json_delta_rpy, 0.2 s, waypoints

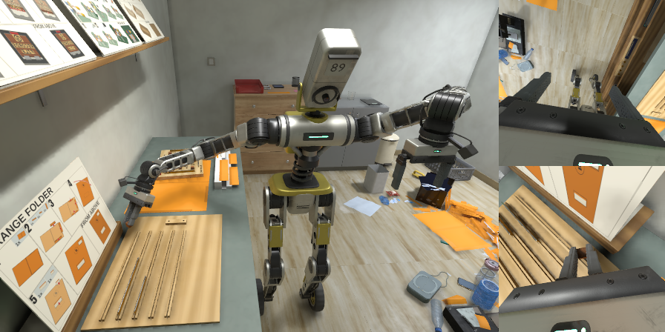R 205 -721 929, 52 -38 -76, -60 -80 0, 17. L 464 156 1226, 0 0 -100, 0 -100 0, 110. Base. Camera 1030 -352 1603, -87 9 -48, 9 100 2

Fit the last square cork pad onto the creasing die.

{"right": {"position": {"x": -63.4, "y": 19.4, "z": 4.7}, "rotation": {"roll": 0.3, "pitch": 0.2, "yaw": -5.6}, "grip": 0.00}, "left": {"position": {"x": -0.1, "y": -0.2, "z": 0.5}}}
